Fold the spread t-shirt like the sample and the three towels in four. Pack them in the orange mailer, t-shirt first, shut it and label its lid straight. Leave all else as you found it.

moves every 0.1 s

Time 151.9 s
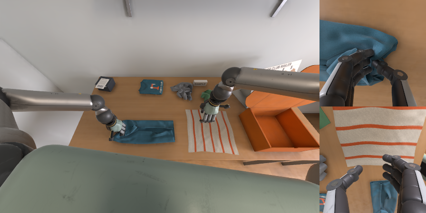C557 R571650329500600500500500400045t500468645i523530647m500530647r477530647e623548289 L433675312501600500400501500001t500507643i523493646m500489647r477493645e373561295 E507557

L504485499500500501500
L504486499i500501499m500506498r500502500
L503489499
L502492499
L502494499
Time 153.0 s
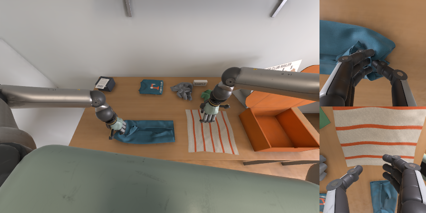C557 R571650329500600500500500400045t500468645i523530647m500530647r477530647e623548289 L435669312500600500400500500001t500507643i523494645m500489647r477494646e373559296 E507557

L510507499
L511510499
L511514498
L510516499
L506510499t500498499i500499501m500505498r500499500
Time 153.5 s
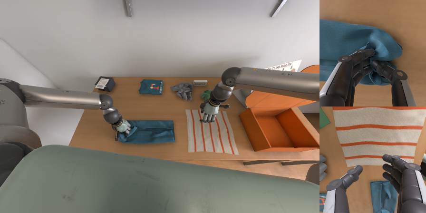C557 R571650329500600500500500400045t500468645i523530647m500530647r477530647e623548288 L441676312500600499400500500001t500507643i523494645m500489647r477494645e378564301 E507557

Lt500502501i500496502m500502500r500497501
Lt500507502i500493502m500499500r500493501
Lt500508502m500498500
L500500499t500508501
Lt500504500
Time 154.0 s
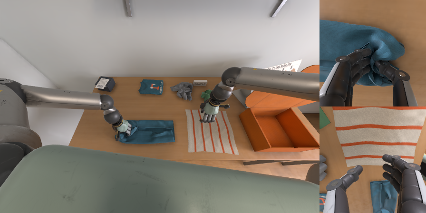C557 R571650329500600500500500400045t500468645i523530647m500530647r477530647e623548289 L441676312500600500400500500010t500514645i523488647m500487647r477488646e379565302 E507557

hold
Lt500501500i500498500m500499500r500498500
Lt500502500i500497500m500498500r500497500
L500499499
hold
Lt500502500i500499500m500498500e502497503
